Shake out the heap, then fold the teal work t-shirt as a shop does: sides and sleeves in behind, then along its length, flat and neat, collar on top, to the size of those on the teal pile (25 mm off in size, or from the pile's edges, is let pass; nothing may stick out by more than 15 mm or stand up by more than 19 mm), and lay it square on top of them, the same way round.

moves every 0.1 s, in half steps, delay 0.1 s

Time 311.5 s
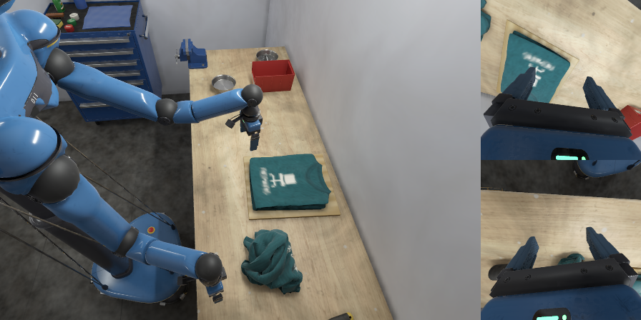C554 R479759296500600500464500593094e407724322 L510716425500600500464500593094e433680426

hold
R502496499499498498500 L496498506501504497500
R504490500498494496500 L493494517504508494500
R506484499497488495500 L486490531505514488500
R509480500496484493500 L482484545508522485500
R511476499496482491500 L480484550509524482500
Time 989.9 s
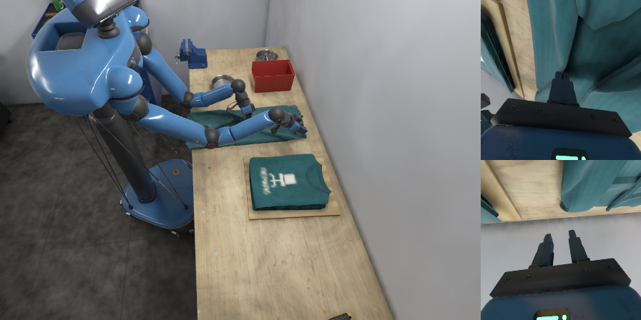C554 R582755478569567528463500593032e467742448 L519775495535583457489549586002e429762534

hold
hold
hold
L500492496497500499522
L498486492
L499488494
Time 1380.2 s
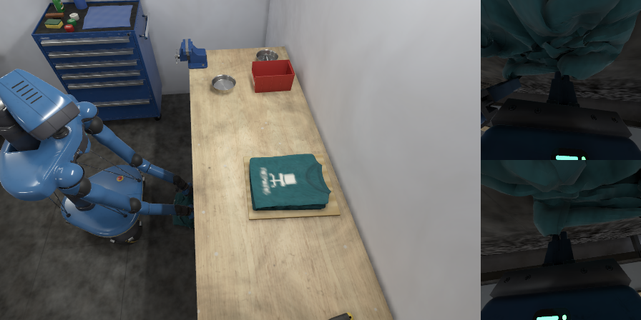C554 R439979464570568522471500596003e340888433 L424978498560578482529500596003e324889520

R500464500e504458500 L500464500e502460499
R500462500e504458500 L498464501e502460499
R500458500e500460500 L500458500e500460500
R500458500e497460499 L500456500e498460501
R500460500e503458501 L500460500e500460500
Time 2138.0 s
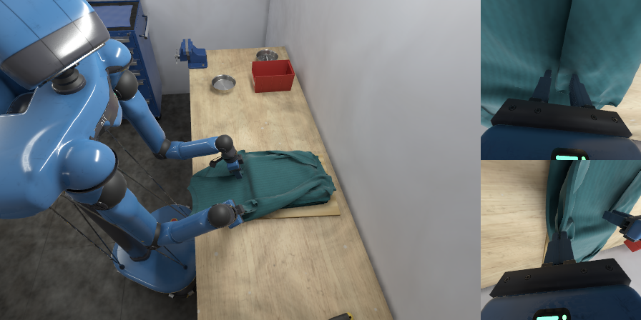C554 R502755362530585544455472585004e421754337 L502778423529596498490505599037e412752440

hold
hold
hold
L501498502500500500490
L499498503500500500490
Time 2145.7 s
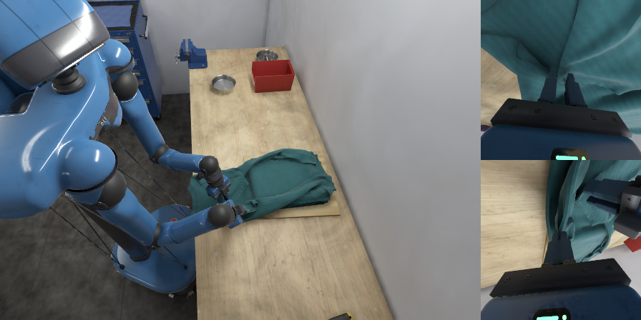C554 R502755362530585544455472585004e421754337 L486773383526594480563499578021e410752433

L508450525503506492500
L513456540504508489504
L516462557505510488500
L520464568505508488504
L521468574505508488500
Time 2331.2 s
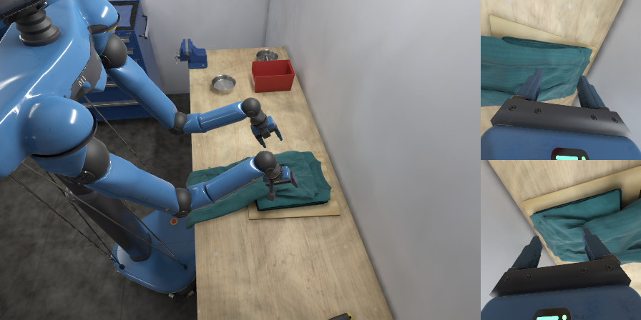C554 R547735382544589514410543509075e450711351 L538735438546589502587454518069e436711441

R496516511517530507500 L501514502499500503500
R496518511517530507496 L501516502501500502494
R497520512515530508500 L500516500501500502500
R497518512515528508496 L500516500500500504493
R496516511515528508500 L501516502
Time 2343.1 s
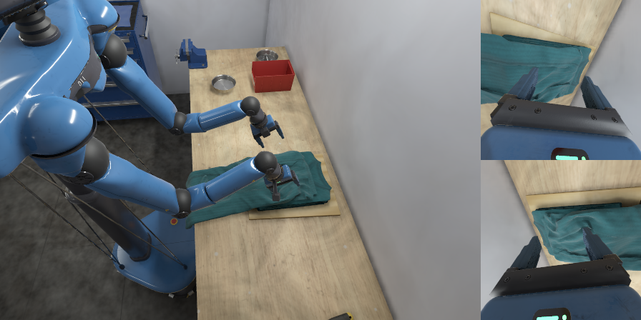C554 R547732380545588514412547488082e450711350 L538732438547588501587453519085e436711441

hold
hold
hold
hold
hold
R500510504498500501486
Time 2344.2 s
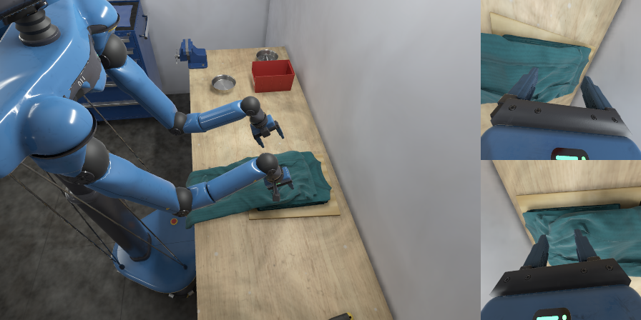C554 R547742383540591511410542487044e450711351 L538732438547588501587453519085e436711441

R495558512496500506471
R496556511499500503478
R498556510
R497554508500500500500
R498544505
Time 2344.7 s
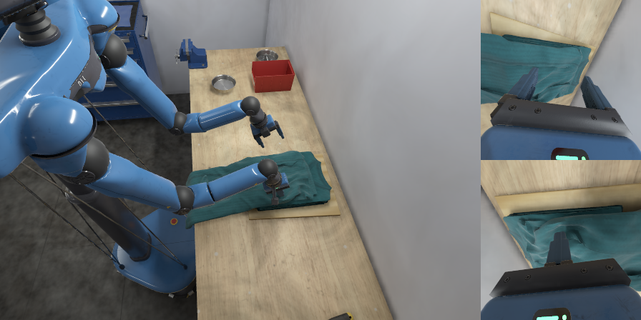C554 R547758386536593509408537486000e450710353 L538732438547588501587453519085e436711441

R499532503
R499516503
hold
hold
hold
hold
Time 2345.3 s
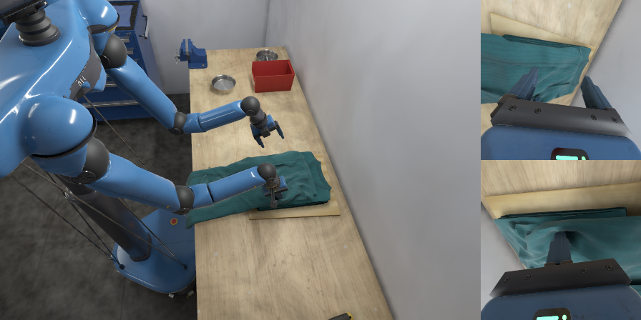C554 R546764386536593509408537486000e450710353 L538732438547588501587453519085e436711441

R499500503
R499500507
R500498513
R499498516
R498500519
R498500519
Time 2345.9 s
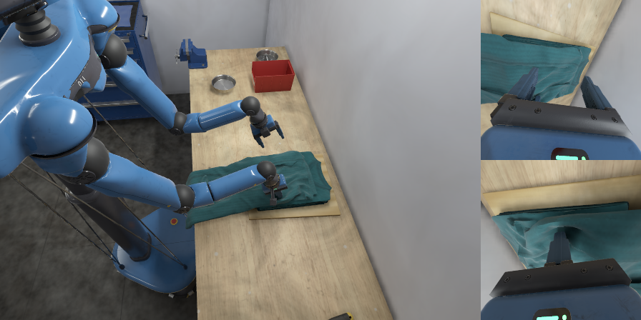C554 R546764389536593509408537486000e450710354 L538732438547588501587453519085e436711441

R500498518
R500498518
R497498517
R497498517
R498498514
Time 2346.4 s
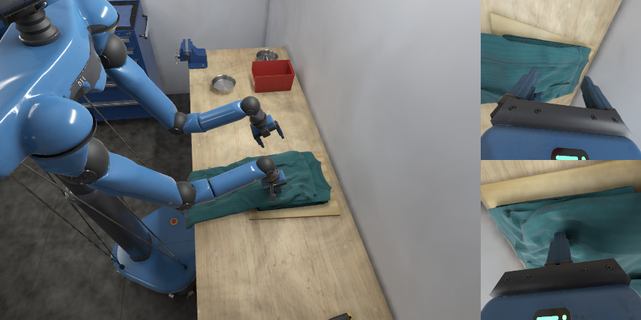C554 R546764394536593509408537486000e451709356 L538732438547588501587453519085e436711441

R500500509
R500500504
hold
R500498500
hold
R501498502
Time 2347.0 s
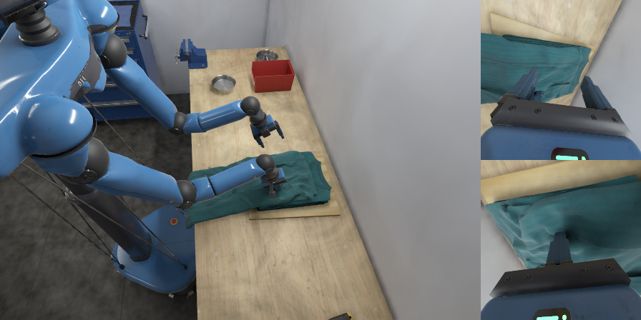C554 R546764396536593509408537486000e452708357 L538732438547588501587453519085e436711441

R501498511
R498496519
R497488521
R499478521500498500510
R499468512500498500508
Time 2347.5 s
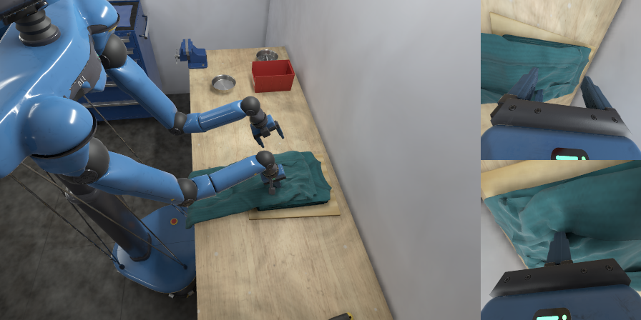C554 R546762400536593509408538486000e452708359 L538732438547588501587453519085e436711441

R499462503500500500513
R499460494
R499460489500500500521
R499462485
R498462483500500500529
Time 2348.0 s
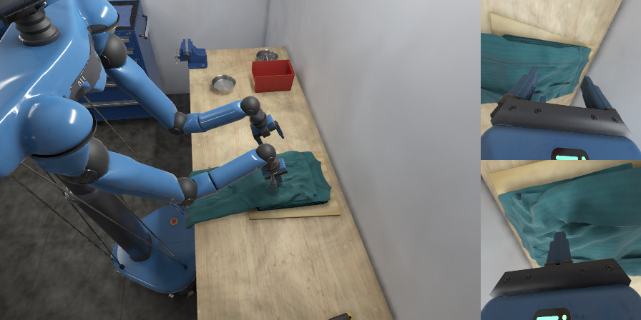C554 R546752400537593510409538485000e453707359 L538732438547588501587453519085e436711441

R499464480
R499466480500500500529
R501468479501500497500
R502470477503500496513
R503472474503500496500
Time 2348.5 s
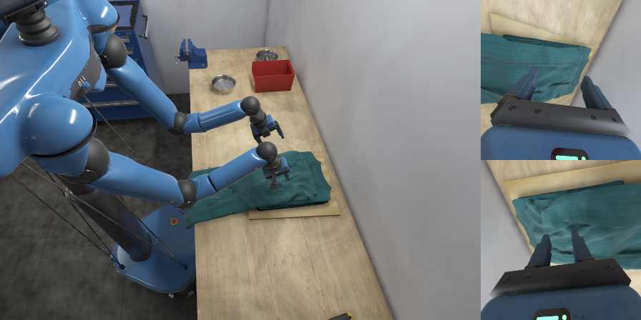C554 R546742394538592510409539486047e453708357 L538732438547588501587454519085e436711441

R505472473504502494512
R503474470504502494500
R502476468502500495513
R503476465502500495500
R503478465504500494506
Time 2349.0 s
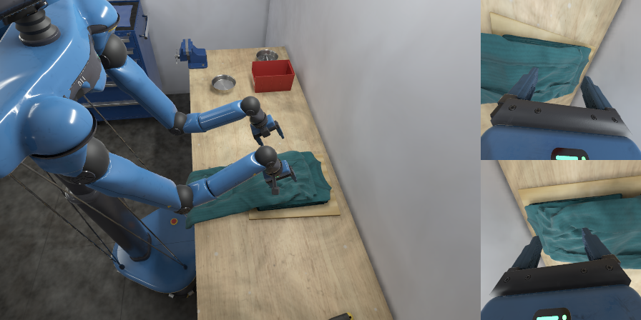C554 R546735386543590513411544487079e451710353 L538732438547588501587453519085e436711441

R503484470
R503490479501500497500
R501494488
hold
hold
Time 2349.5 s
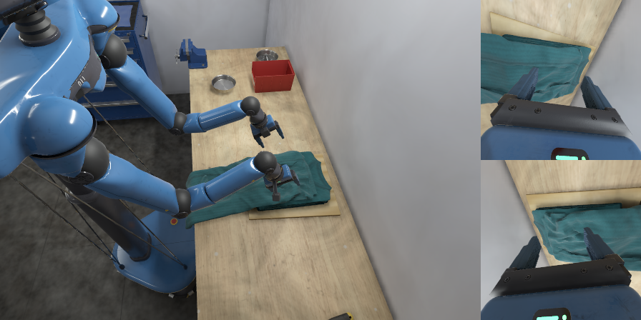C554 R547732380545588514412547488085e450711350 L538732438547588501587453519085e436711441

R501498502
L498498501
Re504508500 Le504508498
Re507516501 Le506516499
Re510520502 Le511520499
Re511522504 Le513522498
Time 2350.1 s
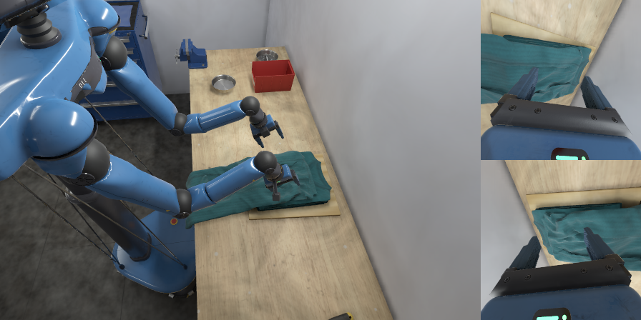C554 R547732380545588514412547488085e451713350 L537732438547588501587453519085e437713441

R500498500e512526503 L500498500e513526498
Re515528504 Le515528499
Re516528506 Le517528498
Re516528506 Le517528498
Re518528505 Le517528498
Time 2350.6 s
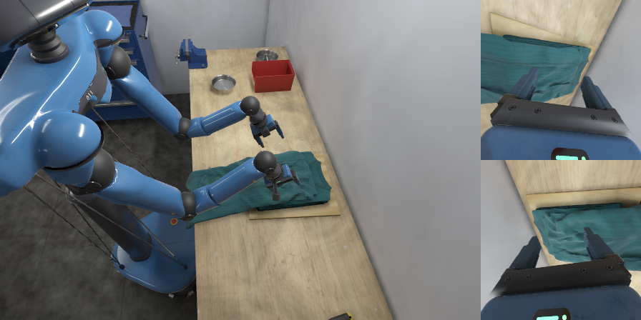C554 R547732380545588514412547488085e454720351 L537732438547588501586453519085e441720441

Re518528505 Le519528498
Re518526505 Le519526498
Re516524506 Le517524498
Re513520505 L500500500e515520499
R500500500e511516504 Le511516499
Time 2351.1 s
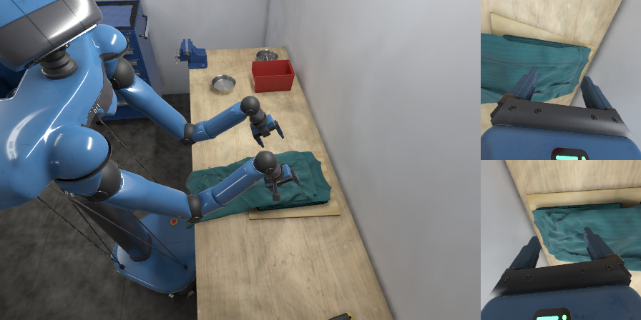C554 R547732380545588514412547488085e459727353 L537732438547588501587453519085e445727441

Re508512503 Le508512498
hold
hold
hold
hold
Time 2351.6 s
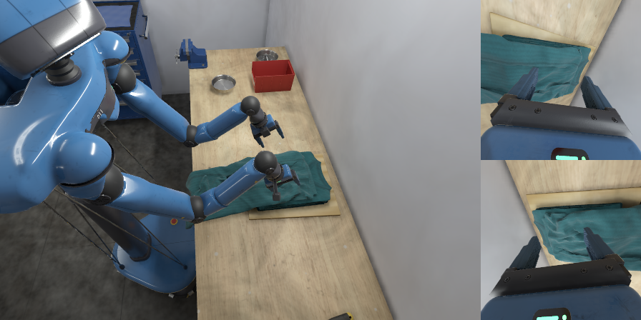C554 R547732380545588514412547488085e461730354 L538732438547588501586453519085e447730441

R503504501504506500497
R507506501508514503493
R514508502511522504500
R518510505515528504492
R518512505518530505500
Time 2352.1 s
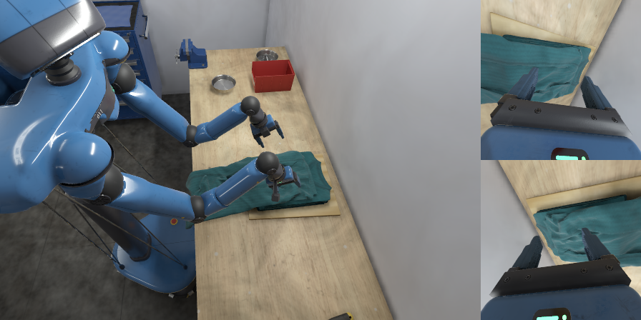C554 R550733380545588514411545503073e461729353 L538732438547588501587453519085e447730441

R520512504518530505495
R520512504518530505500
R520512504518530505495
R520512504516528506500
R522514505515528504496
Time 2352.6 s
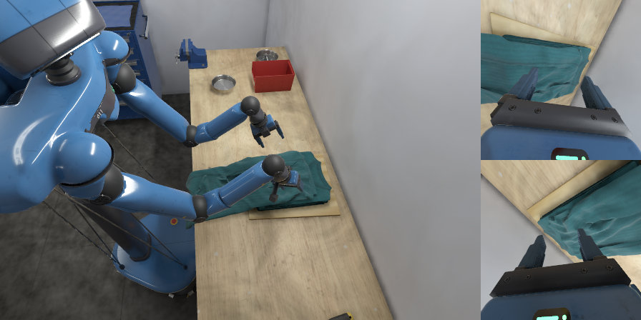C554 R555737382545588516414538535063e463728353 L538732438547588501587453519085e447730441

R522514505517530503500
R522514505518530505496
R522514505518530505500
R522514505518530505497
R522514505516530506500
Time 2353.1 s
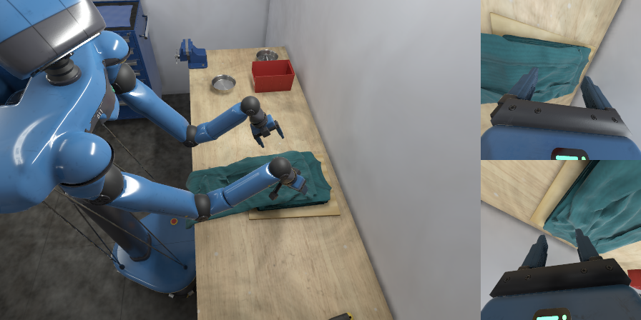C554 R562741383546587517427526564052e466726354 L538732438547588501587453519085e447730441

R525512506516528506497
R525514506516528506500
R525514506517530507497
R526512507519530506500
R526514507518528505500
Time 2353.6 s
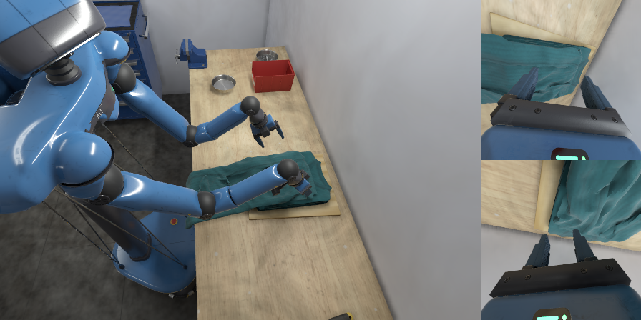C554 R569745385545587518447510585046e469722354 L538732438547588501587453519085e447730441

R525516506516528506500
R525518506517530507495
R525520506517530507500
R525524506516528506500
R522532505512522503500
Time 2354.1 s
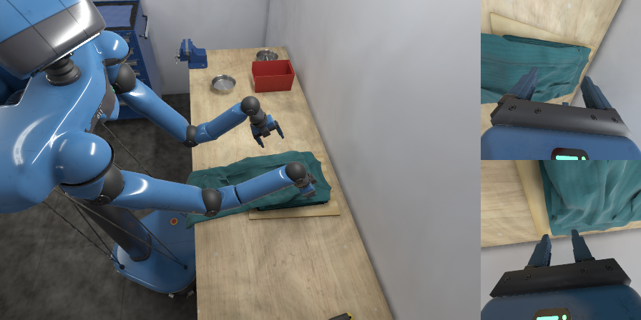C554 R577751387545587520476491597041e475717355 L538732438547588501587453519085e447730441

R520536504510516502500
R515536504505510502500
R512532503
R505520502
hold
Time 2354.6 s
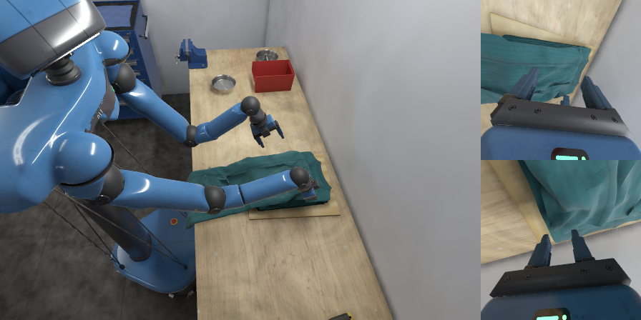C554 R581760388545587520484486598041e477714355 L538732438547588501587453519085e447730441

hold
hold
R500502500
R502506499
R502508499
R503508501
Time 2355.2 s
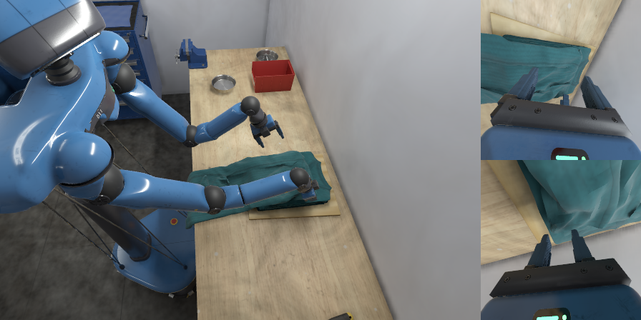C554 R581761387546587520484486598041e477714356 L538732438547588501587453519085e447730441

R503510501
R502510499
R502508499
R503508501
R503510501500498500500
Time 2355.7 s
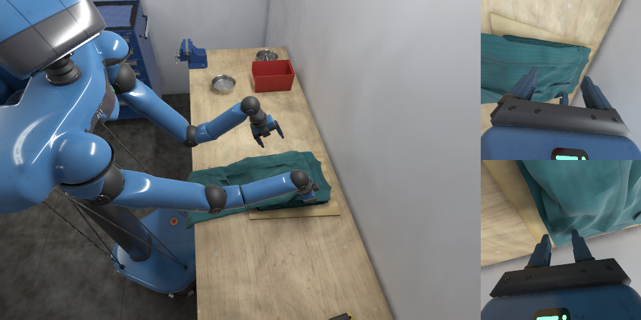C554 R582764387546587520484486598041e477713356 L538732438547588501587453519085e447730441

R503510501
R502510499
R502508499
R502506499
hold
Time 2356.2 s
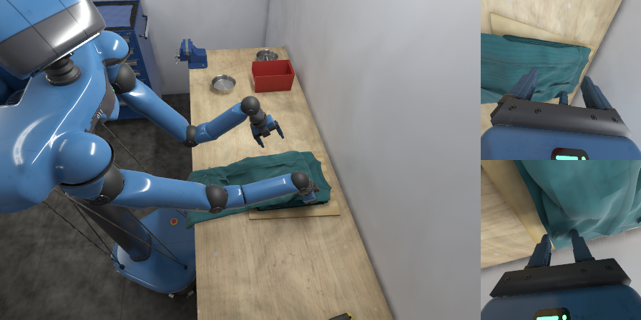C554 R582766388546587520483486598041e478712356 L537732438547588501587453519085e447730441

L502502499
hold
R502504499500500500491
hold
hold
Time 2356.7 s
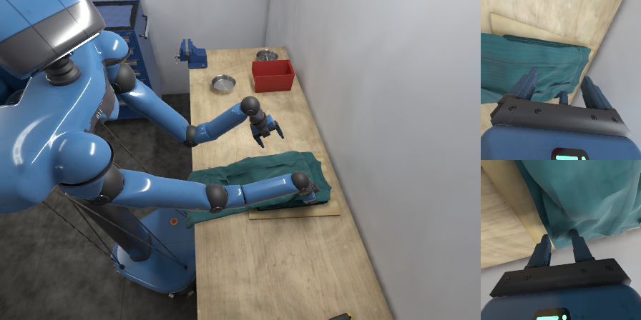C554 R583766388545587520483486598041e479712356 L537732438547588501587453519085e447730441

hold
R500506500500500500492
hold
hold
hold
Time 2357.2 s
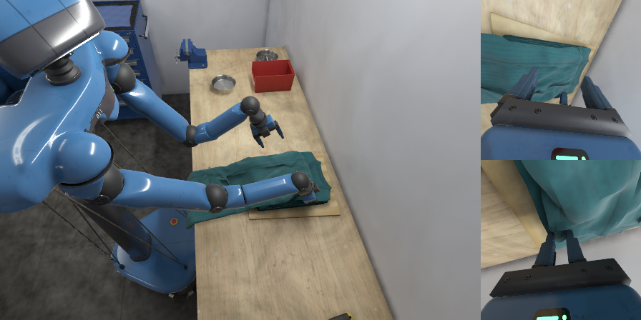C554 R583766388546586521483486597025e479712356 L537732438547588501587453519085e447730441

R499504498500500500493
hold
R499504498498500501497
hold
hold
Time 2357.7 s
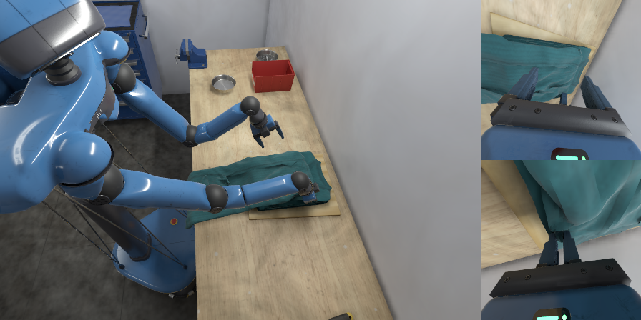C554 R583766388546586521483486597015e478712356 L537732438547588501587453519085e447730441

R499504498500500500495
hold
R499504498500500500497
hold
R499506498498500501504
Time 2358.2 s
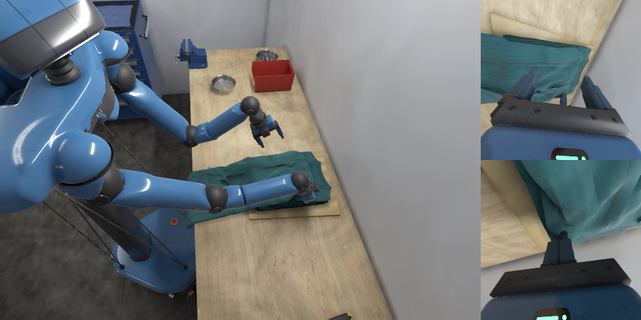C554 R583766388546586521483486597006e478712355 L537732438547588501587453519085e447730441

R499506498498500501495
hold
hold
hold
hold
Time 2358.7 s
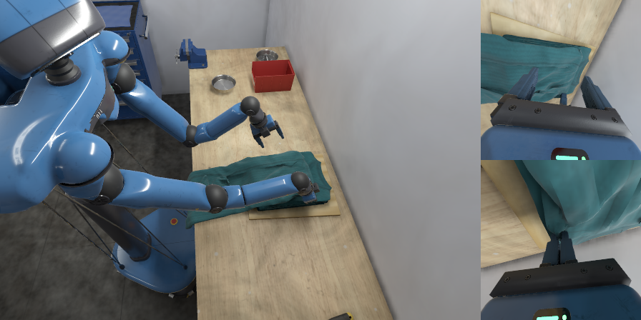C554 R583766388546586521482486597004e478712356 L537732438547588501587453519085e447730441

hold
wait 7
R502502499
R504498500499502503500
R509494500
R513490500
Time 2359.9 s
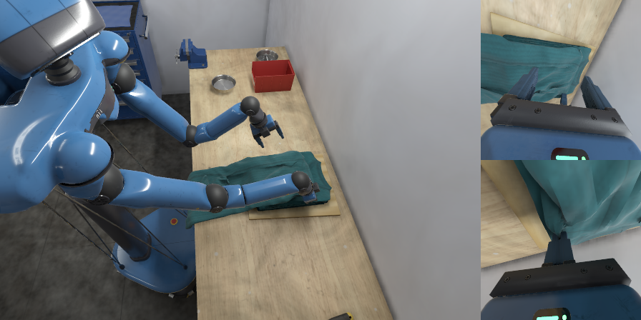C554 R583766388546587520483486598003e479711356 L537732438547588501587453519085e447730441

R516492501
R519496502
R519496502
R519496502
R516498501
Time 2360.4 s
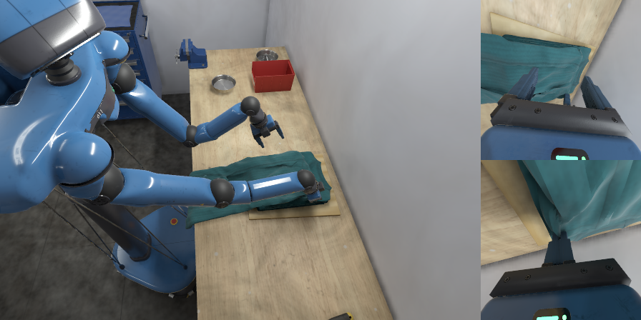C554 R588764388545587520483486598003e484703357 L538732438547588501587453519085e447730441

R512498501
hold
hold
hold
hold
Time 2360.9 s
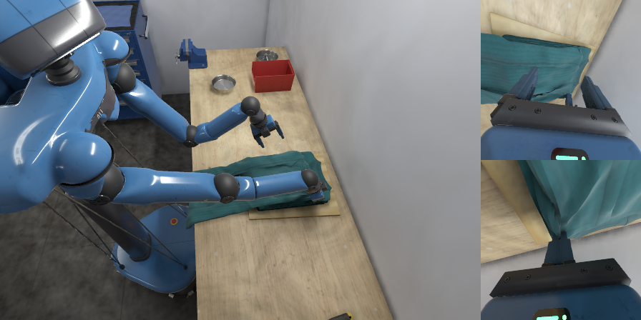C554 R590764388545587520484486598003e488697358 L538732438547588501587453519085e447730441

R501500497
R502498495
R503498492502502499500
R503500492
R502502495
R499504498
